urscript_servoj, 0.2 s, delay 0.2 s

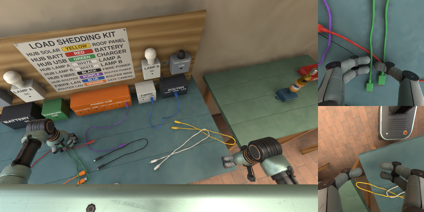R joints -30 31 118 27 -85 -76, 265 -339 78, 0 0 -100, 0 100 0, 37, tips 0 -27 130, 12 26 131, -12 26 131. L joints -3 33 74 34 -73 -54, 372 475 -1, -1 1 -100, -71 70 1, 8, tips 0 15 129, 12 -10 130, -12 -10 130. Torso joints 910. Base. Head 0 58. Camera 118 -1 817, 52 0 -85, 0 -100 0
servoj([-0.5230, 0.5400, 2.0659, 0.4656, -1.4798, -1.3274]) # right
rq_move(181) # right
set_thumb([0.000, -0.027, 0.130]) # right
set_index([0.012, 0.026, 0.131]) # right
set_middle([-0.012, 0.026, 0.131]) # right
servoj([-0.0536, 0.5689, 1.2835, 0.5907, -1.2819, -0.9389]) # left
rq_move(239) # left
set_thumb([0.000, 0.015, 0.129]) # left
set_index([0.012, -0.010, 0.130]) # left
set_middle([-0.012, -0.010, 0.130]) # left
set_torso([0.910])
set_base([0.000, 0.000, 0.0000])
set_head([0.0008, 1.0202])

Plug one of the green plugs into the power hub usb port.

servoj([-0.5218, 0.5376, 2.0684, 0.4629, -1.4842, -1.3273]) # right
rq_move(182) # right
set_middle([-0.012, 0.027, 0.131]) # right
servoj([-0.0512, 0.5651, 1.2683, 0.5946, -1.2714, -0.9473]) # left
rq_move(248) # left
set_thumb([0.000, 0.017, 0.129]) # left
set_index([0.012, -0.003, 0.130]) # left
set_middle([-0.012, -0.003, 0.130]) # left
set_base([0.000, 0.000, -0.0001])
set_head([-0.0015, 1.0184])
